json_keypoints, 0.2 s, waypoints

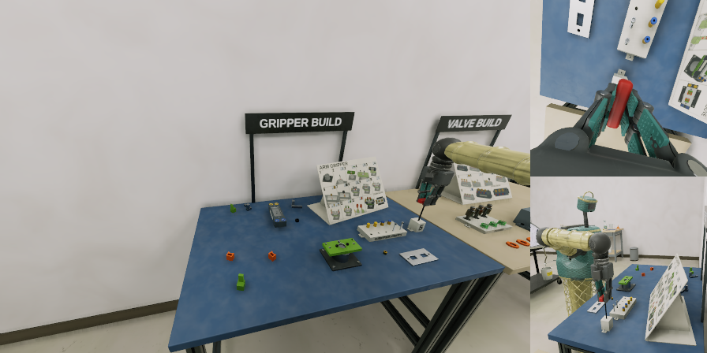R 800 -739 160, -1 0 -100, 99 17 -1, 19. Base. Camera 143 -4 560, 92 -3 -39, -3 -100 0
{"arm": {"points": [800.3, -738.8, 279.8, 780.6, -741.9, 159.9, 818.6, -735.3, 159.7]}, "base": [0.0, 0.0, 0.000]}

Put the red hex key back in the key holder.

{"arm": {"points": [799.5, -739.4, 258.8, 789.0, -740.6, 138.9, 808.7, -737.1, 138.8]}}
